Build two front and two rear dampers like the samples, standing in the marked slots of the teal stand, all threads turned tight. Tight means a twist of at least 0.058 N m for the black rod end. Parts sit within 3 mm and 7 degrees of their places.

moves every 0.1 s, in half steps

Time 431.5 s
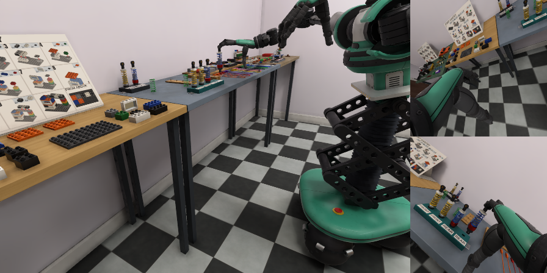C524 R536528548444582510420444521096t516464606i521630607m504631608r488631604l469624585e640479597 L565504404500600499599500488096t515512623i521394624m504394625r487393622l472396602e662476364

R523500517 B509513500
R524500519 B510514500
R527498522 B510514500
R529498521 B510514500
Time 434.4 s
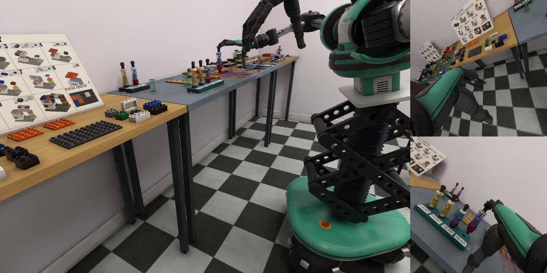C524 R535529548445583510420444521096t516464606i521630607m504631608r488631604l469624585e647486591 L539504384500600500599500488096t515512623i521394624m504394625r487393622l472396602e637476344

R497502502
R492506503
R486512508500500503500
R480516510m511496502e483490498
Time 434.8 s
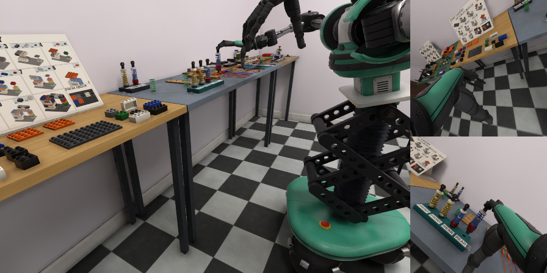C524 R533530549444582510420443521096t516464606i521630607m504631608r488631604l469624585e646486591 L539504384500600500599500488096t515512623i521394624m504394625r487393622l472396602e637476344

R478520511500502503500e479488496
R480518510i489501497
R484524509m511497501
R488524507e486500498
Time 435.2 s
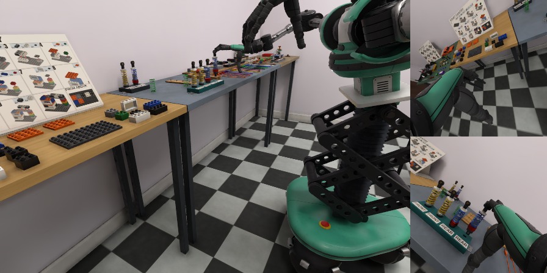C524 R529534551443582510421443522096t516464606i521629607m504630609r488631604l469624585e642485590 L539504384500600500599499488096t515512623i521394624m504394625r487393622l472396602e637476344

R492520506501500502500e488494497
R495512504e490492497
R498504501e496494498
Ri488503496
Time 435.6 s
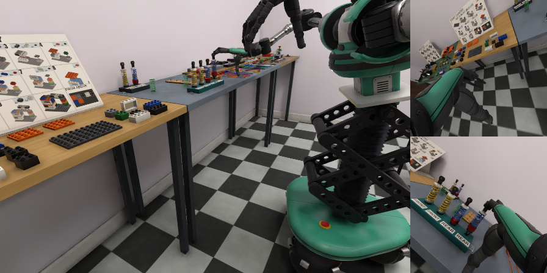C524 R528538552443581511421442521096t516464606i521629607m504630609r488631604l469624585e640484589 L539504384500600500599500488096t515512623i521394624m504394625r487393622l472396602e637476344

Rm511498500
hold
hold
hold
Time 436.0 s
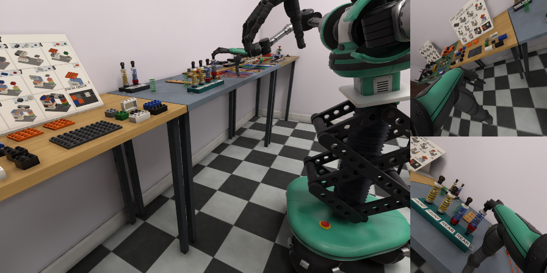C524 R528538552443581511421442522096t516464606i521630607m504631608r488631604l469624585e640484589 L539504384500600499599500488096t515512623i521394624m504394625r487393622l472396602e637476344

R500502500500500503500
R500504500500502503500
R500506500500502503500
R499506498
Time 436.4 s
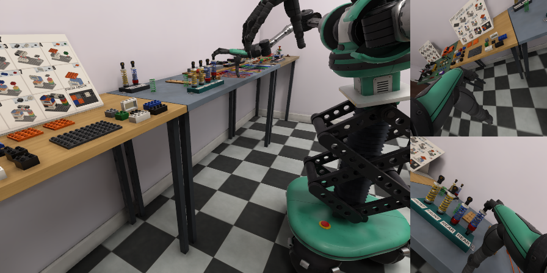C524 R528539552442581511423441523096t516464606i521630607m504631608r488631604l469624585e639484589 L539504384500600500599500488096t515512623i521394624m504394625r487393622l472396602e637476344

R500506500i488502497
R500504500
R500506500m511497502
R500506500e493492498
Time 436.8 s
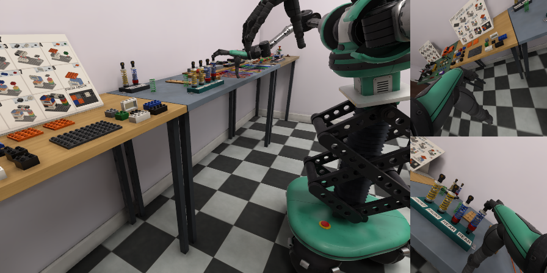C524 R528541552442581511423441522096t516464606i521630607m504631608r488631604l469624585e638485589 L539504384500600500599500488096t515512623i521394624m504394625r487393622l472396602e637476344

hold
hold
hold
hold
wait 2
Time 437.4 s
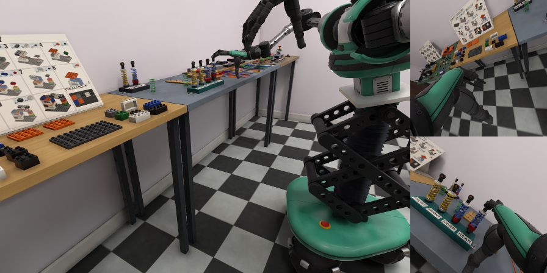C524 R528541552442580511423441522096t516464606i521630607m504631608r488631604l469624585e638484589 L539504384500600500599500488096t515512623i521394624m504394625r487393622l472396602e637477344

R500502500
R502504499
R502506499
R502504499m512496501
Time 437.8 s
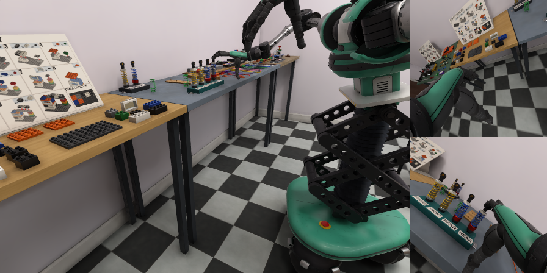C524 R528542552442581511423441522096t516464606i521630607m504631608r488631604l469624585e638484589 L539504384500600500599500488096t515512623i521394624m504394625r487393622l472396602e637477344

R500504500
R500504500
R500506500
R502506499e492494496
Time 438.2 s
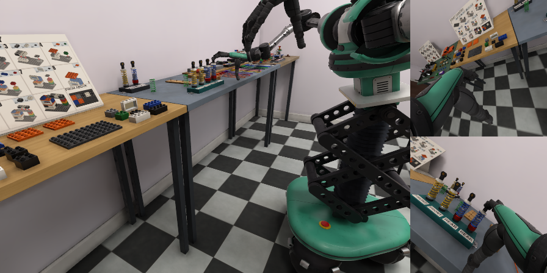C524 R528543552442581511423441523096t516464606i521630607m504630608r488631604l469624585e637484589 L539504384500600500599500488096t515512623i521394624m504394625r487393622l472396602e637477344

R502506499e491490494
R502502499e496488498
R500504500m511497501
R500506500
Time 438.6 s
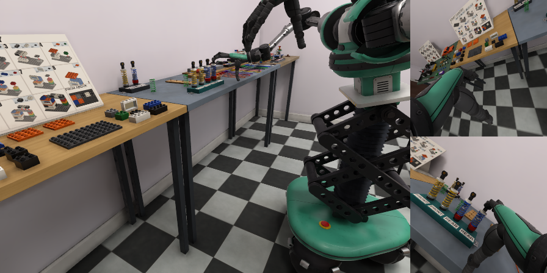C524 R528544552441580511423441522096t516464606i521630607m504631608r488631604l469624585e636483588 L539504384500600500599500488096t515512623i521394624m504394625r487393622l472396602e637476344

hold
hold
Ri488500498m511495502
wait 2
Rt503503502i501500500m500499501
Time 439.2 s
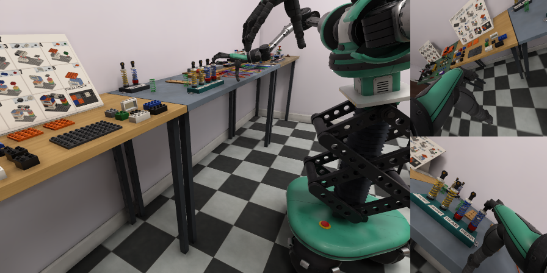C524 R528544552441580511423440522096t516464606i521631606m504632607r488631604l469624585e636483588 L539504384500600500599500488096t515512623i521394624m504394625r487393622l472396602e637476344

Rt527522511i504504498m500504501r499501500
Rt554557509i505508495m501513499r497506498l496501499
Rt557591491i509512490m502520494r493512494l491501498
Rt531599470i509511490m502518492r492512493l485500498
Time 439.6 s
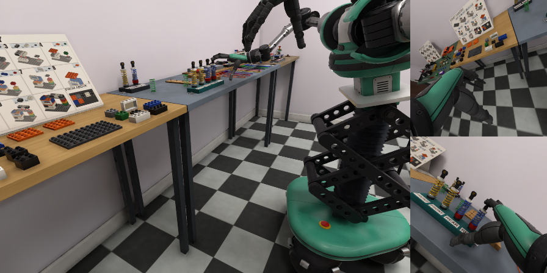C524 R528545552442580511423441523096t569515616i527639601m504646605r484638602l465624584e636483588 L539504384500600500599500488096t515512623i521394624m504394625r487393622l472396602e637476344

Rt503569472i507507492m501509495r493510492l488500498
Rt490532487m501503497l491500497
Rt491513495m500502498r498502497l495500498
hold
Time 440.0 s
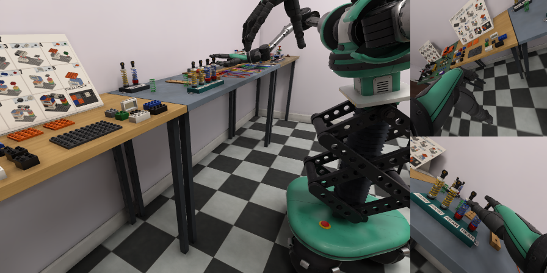C524 R528545552442580511423441522053t573583589i534646593m506656599r477648594l453623584e636483588 L539504384500600500599500488096t515512623i521394624m504394625r487393622l472396602e637476344

R500492500t497504498m500501499
R500480500t497502499
R502462499
R502442499
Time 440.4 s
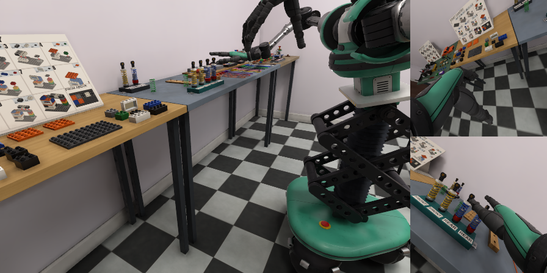C524 R528541552442580511423441522049t568588587i534646593m505657598r477648593l451622584e637481588 L539504384500600500599500488096t515512623i521394624m504394625r487393622l472396602e637476344

R501430504500500497500
R500426510498500491500
R501426512496500485500
R500426513497502482500
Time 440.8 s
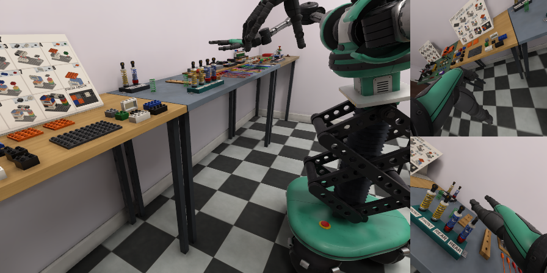C524 R528526553446584510419446523049t568588587i534646593m505657598r477648593l451622584e643475587 L539504384500600500599500488096t515512623i521394624m504394625r487393622l472396602e637476344

R501426514497502482500
R501426514497500482500
R500426517497500482500
R500428520497500482500
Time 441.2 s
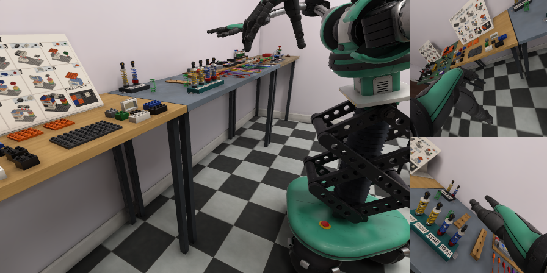C524 R528511556457590508413457525049t568588587i534646593m505657598r477648593l451622584e646465584 L539504384500600500599500488096t515512623i521394624m504394625r487393622l472396602e637476344

R500438517497500482500
R501454512498500487500
R500472507
R501488504
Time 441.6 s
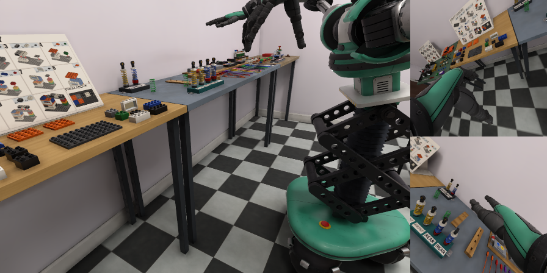C524 R529501559466594507410465525049t568588587i534646593m505657598r477648593l451622584e647459581 L539504384500600500599500488096t515512623i521394624m504394625r487393622l472396602e637476344

hold
R500500500499500498500
hold
hold
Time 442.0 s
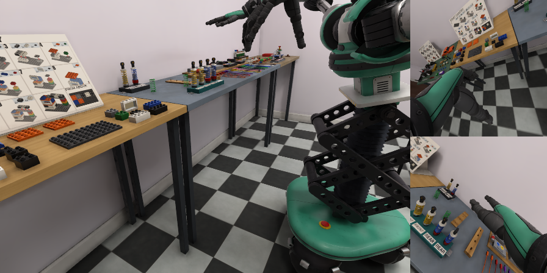C524 R529500559466594506410466526049t568588587i534646593m505657598r477648593l451622584e647459581 L539504384500600500599500488096t515512623i521394624m504394625r487393622l472396602e637476344

hold
Rt502498502i499498503
Rt507481512i497491512m500493508r501492509l500500499
Rt497450529i493476523m501478519r505453528l505481515
Rt468422536i491467526m501464524r510409512l518440516
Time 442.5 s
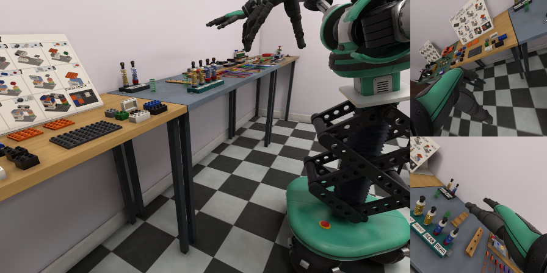C524 R528501559466594506410466525059t573568600i531636605m506649607r478634607l452618589e647459581 L539504384500600500599500488096t515512623i521394624m504394625r487393622l472396602e637476344

Rt448422524i493475517m501464518r512405466l526421486
Rt451447508i496484509m500475509r508441450l520441460
Rt475474498i499492504m500484503
Rt489490497l505498484
